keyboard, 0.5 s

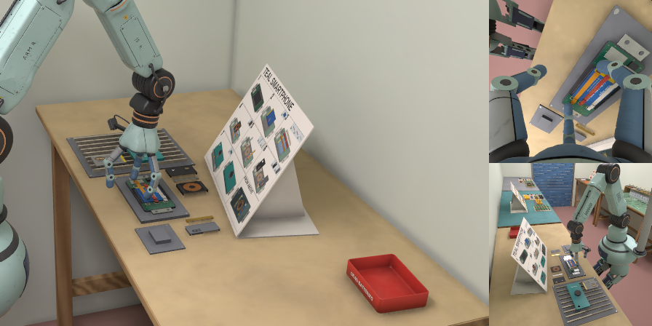R -204 859 1701, -18 98 -8, 89 19 41, 90, tips 0 -49 147, 50 23 147, -49 23 147. Base. Camera 907, 3 42 91, 100 -7 0

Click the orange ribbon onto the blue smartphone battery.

> f5 x14 thumb 0 -1 0 index 2 1 0 middle -2 1 0
